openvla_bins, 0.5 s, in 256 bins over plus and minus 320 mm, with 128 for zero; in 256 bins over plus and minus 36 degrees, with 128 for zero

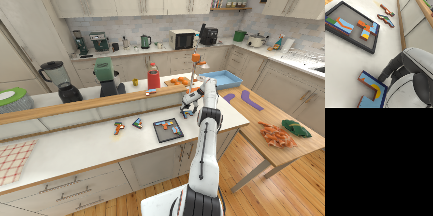R 218 35 1052, -1 75 66, -100 5 -7, 53, tips 22 15 177, 21 117 178, 9 61 105, -14 57 94, -30 56 84. Base. Head -17 41. Camera 742, 0 -75 -66

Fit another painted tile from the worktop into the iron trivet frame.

128 129 128 128 128 128 67 129 139 127 129 119 127 128 128 126 128 128 126 128 128 126 128 128 128 128 128
